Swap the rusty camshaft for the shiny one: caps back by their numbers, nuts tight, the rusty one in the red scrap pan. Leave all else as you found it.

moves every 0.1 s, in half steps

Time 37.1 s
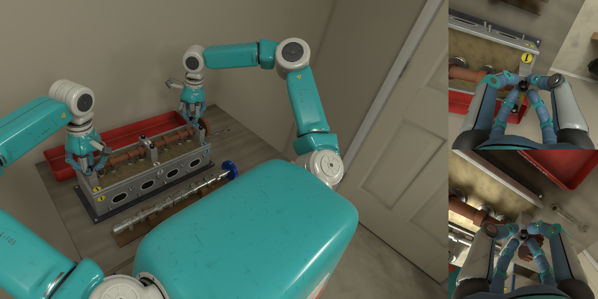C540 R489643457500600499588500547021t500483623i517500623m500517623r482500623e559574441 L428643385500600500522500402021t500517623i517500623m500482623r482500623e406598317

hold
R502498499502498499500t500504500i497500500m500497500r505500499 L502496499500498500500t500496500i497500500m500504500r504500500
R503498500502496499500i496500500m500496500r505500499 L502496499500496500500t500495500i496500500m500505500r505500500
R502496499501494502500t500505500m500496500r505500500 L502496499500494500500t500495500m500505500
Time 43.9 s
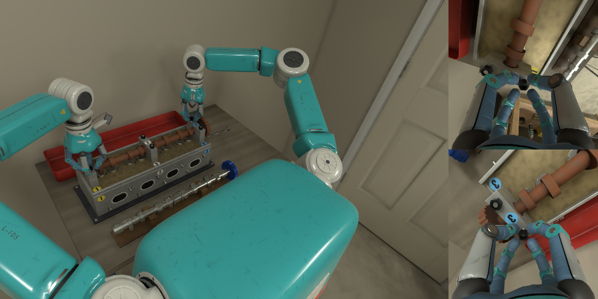C540 R489643457500600499432500574021t500483623i517500624m500517623r483500623e561583447 L428642385500600500598500520021t500517623i518500623m500483623r483500623e408591316

R502498499500600500500e499484490 L502498499500606500500e496514501
R502498499501598502500 L502498499500606500500
R503496497501598502500 L502496499500606500500
R502496499500600500500e495482488 L502498499500606500500
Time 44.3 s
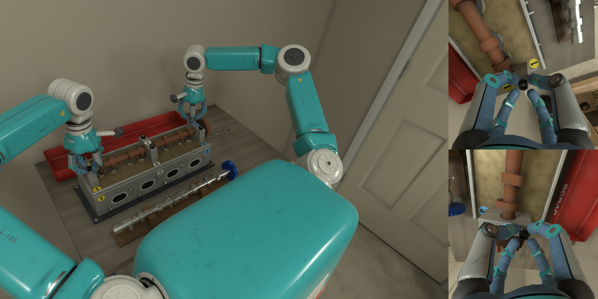C540 R490643457500600500499500600021t500483623i517500624m500517623r483500623e561580445 L428642385500600500584500445021t500517623i518500623m500483623r483500623e407594316

R502496499500600500500 L502498499500608500500
R500496497500598500500 L502498499498608501500
R502498499500598500500e494484487 L502496499498606501500e498508504
R500498500500578500500 L502496499500582500500
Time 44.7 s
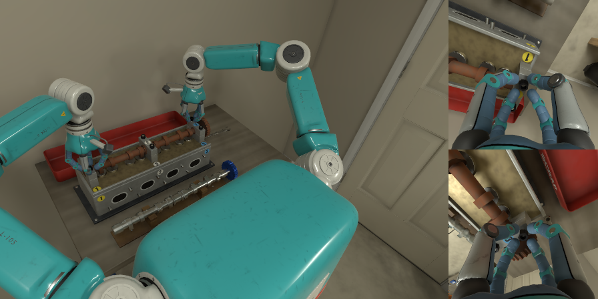C540 R489643457500600500566500576021t500483623i517500624m500517623r483500623e560576443 L428642385500600500521500402021t500517623i518500623m500483623r483500623e406597317

R500496497500538500500 L500496497500540500500
R503496497500510500500 L502498499500512500500
hold
hold
